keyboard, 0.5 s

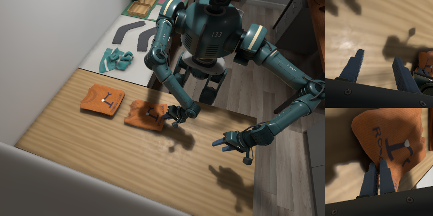R 24 839 423, -63 75 20, -71 -67 23, 6. L 279 751 224, -46 89 6, -84 -46 28, 51. Base. Camera 1673, 1 87 50, 100 -1 0

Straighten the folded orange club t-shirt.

R> d12 f9 s4 i1 j2 z2 L> a3 f4 s5 i1 j2
